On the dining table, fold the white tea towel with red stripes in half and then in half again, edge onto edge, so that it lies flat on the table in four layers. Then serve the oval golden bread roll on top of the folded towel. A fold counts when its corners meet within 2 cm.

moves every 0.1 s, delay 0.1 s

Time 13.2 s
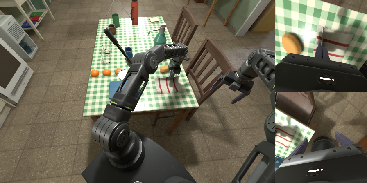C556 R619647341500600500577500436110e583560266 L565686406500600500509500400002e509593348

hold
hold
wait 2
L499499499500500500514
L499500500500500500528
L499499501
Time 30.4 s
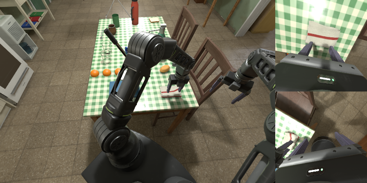C556 R619647341500600500577500436110e583560266 L563677369500600500600500508069e507559329

L495515494
L497513498
L498510501
L499507504
L499506506
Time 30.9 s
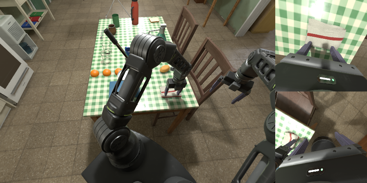C556 R619647341500600500577500436110e583560266 L561685368500600500600500507078e508562330

L499507505
L499507504
L500506503
L500505502
L499503500
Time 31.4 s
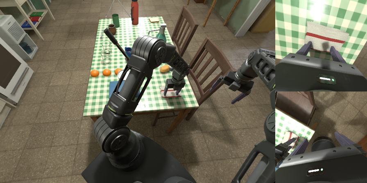C556 R619647341500600500577500436110e583560266 L561689371500600500600500507078e510565333

L499500500
L499491501
L500480505501499499513
L501474515501498499500
L502474525500498500522
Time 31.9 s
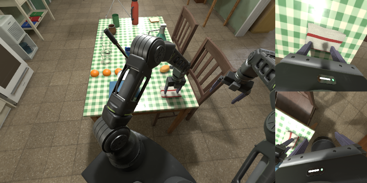C556 R619647341500600500577500436110e583560266 L561683373500600500600500508078e508563332

L502481527
L502489522
L500495513
L500498504
L500499500
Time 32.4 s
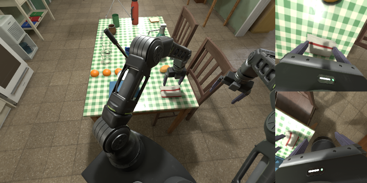C556 R619647341500600500577500436110e583560266 L562676384500600500600500510100e508565334

hold
hold
L500510502
L501520504
L501523504
L500521502
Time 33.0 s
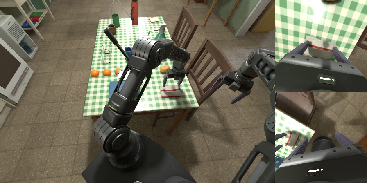C556 R619647341500600500577500436110e583560266 L562682386500600500600500510100e509569336

L499517500
L500512500
L500506499
L499500499
L499490500
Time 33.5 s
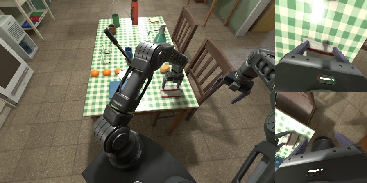C556 R619647341500600500577500436110e583560266 L562689386500600500600500510100e511573338

L500479501
L500468503
L499463505
L499467506
L499476505
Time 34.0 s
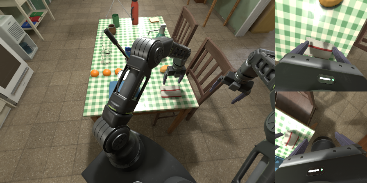C556 R619647341500600500577500436110e583560266 L562675389500600500600500510100e509568336

L499487503
L499494501
hold
hold
hold
L498500507502506500500
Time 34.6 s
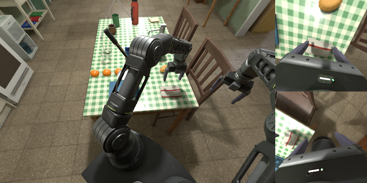C556 R619647341500600500577500436110e583560266 L562670390500600500600500510100e507566335

L496499517503513499495
L494499526504519498500
L493499531506522497492
L493499534507524497500
L493499534507525497496
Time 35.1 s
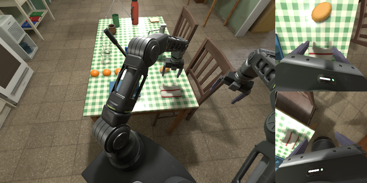C556 R619647341500600500577500436110e583560266 L559670401504600506598498483092e505569338

L494499534506525497500
L494499534506524497497
L493498534507524497500
L493498532507523497500
L495498526506519497500
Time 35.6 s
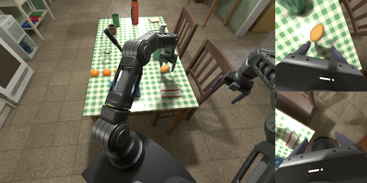C556 R619647341500600500577500436110e583560266 L556670420514598514579498439085e499576346

L497499518504514498500
L498499509502508499500
L499499502501503500497
L500498500501501500500
hold
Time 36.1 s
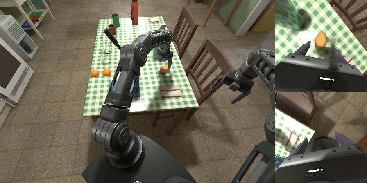C556 R619647341500600500577500436110e583560266 L554670429520597516564500423085e496582349

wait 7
L500499498
hold
hold
hold
L502509501500502500497
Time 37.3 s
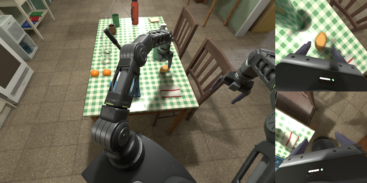C556 R619647341500600500577500436110e583560266 L554670429520597516563500423082e496582349

L504519502500504500500
L505524502500504500500
L505522502501504500500
L505520502501502500497
L505518502
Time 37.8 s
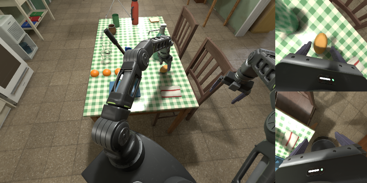C556 R619647341500600500577500436110e583560266 L556680431521597515558500419076e499590351

L504517502500500500497
L503515502
L502509500500500500497
hold
hold
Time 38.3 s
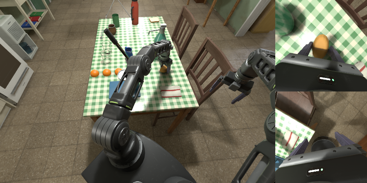C556 R619647341500600500577500436110e583560266 L558688433521597515558500419070e502599352

L500498499501500499497
L500499499
L500499498500500500497
hold
L500499499500500500497
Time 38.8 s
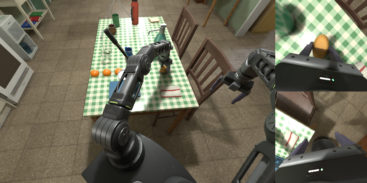C556 R619647341500600500577500436110e583560266 L558688432521597515558500419064e502599352

hold
L499499499500500500497
hold
L500499498500500500497
hold
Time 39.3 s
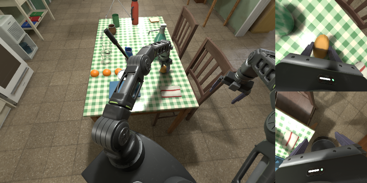C556 R619647341500600500577500436110e583560266 L558688433521597515558500419055e502599352

hold
hold
L500488499
L500477499
L499472498
L499474498
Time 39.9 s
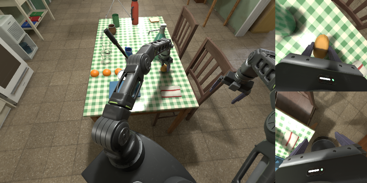C556 R619647341500600500577500436110e583560266 L558684433521597515558500419055e502597352

L500484499
L500495498
hold
hold
L501498486501504500500
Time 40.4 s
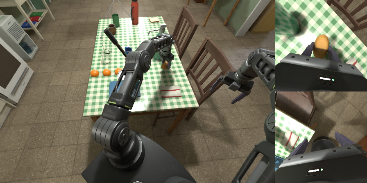C556 R619647341500600500577500436110e583560266 L558677432521597515558500419055e501593351

L502498470501509500500
L503497456500513500500e481466493
L504498449499516500500
L505498446500518500500
L505498444500518500500
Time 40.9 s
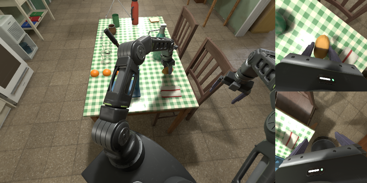C556 R619647341500600500577500436110e583560266 L560677416524597511542500409055e493578348

L505498444499517500500
L504499446499517501500
L504502449499518501500
L504507454499517500500
L502515468499510500500
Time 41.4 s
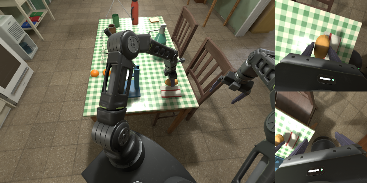C556 R619647341500600500577500436110e583560266 L563677386526597503509501400055e488565342

L501520483
L500519492
L500513497500500500497
L500507499500500500496
L500501500500500500509
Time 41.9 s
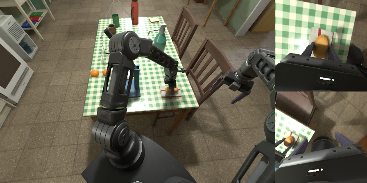C556 R619647341500600500577500436110e583560266 L564686377526597500500500400055e490567342

hold
L499499499500500500497
hold
L500499499500500500497
hold
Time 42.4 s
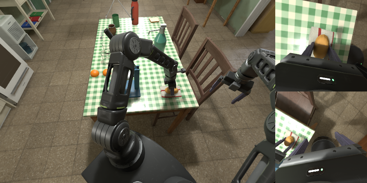C556 R619647341500600500577500436110e583560266 L563687377526597500500500400054e490568343

L500499499501500500497
L500499499501500500497
hold
hold
hold
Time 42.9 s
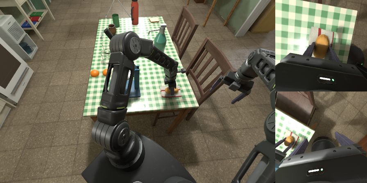C556 R619647341500600500577500436110e583560266 L564687377525597500500500400049e490567343

hold
L499499500
hold
L500499500
hold
hold
L500499499500500500526
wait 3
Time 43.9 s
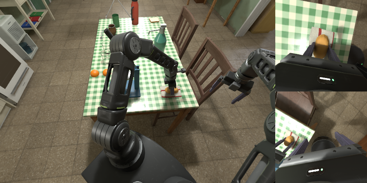C556 R619647341500600500577500436110e583560266 L564687377525597500500500400049e490568343

hold
hold
hold
hold
L499498499500500500506
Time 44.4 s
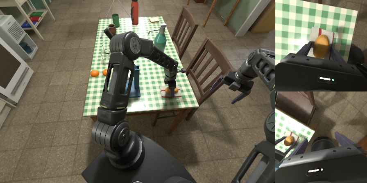C556 R619647341500600500577500436110e583560266 L564687377525597500500500400075e490568343

L497489499
L495479499500500500503
L494471499
L494466499500500500503
L495461499
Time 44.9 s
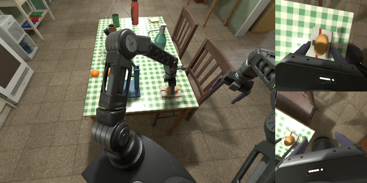C556 R619647341500600500577500436110e583560266 L562679377526597500500500400084e486563340

L496459499
L497464499
L497473499
L499485499
hold
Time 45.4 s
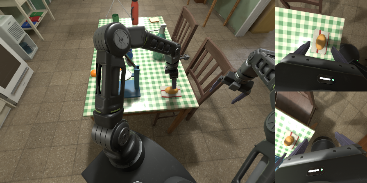C556 R619647341500600500577500436110e583560267 L560659377526597500500500400087e481555333

hold
hold
hold
hold
hold
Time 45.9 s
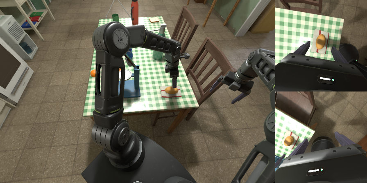C556 R619647341500600500577500436110e583560266 L560658377525597500500500400087e481555333

hold
hold
hold
hold
hold
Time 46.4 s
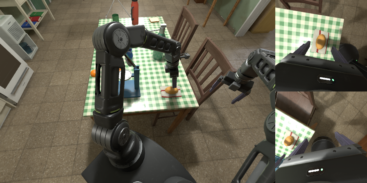C556 R619647341500600500577500436110e583560266 L560659377525597500500500400087e481555333

done
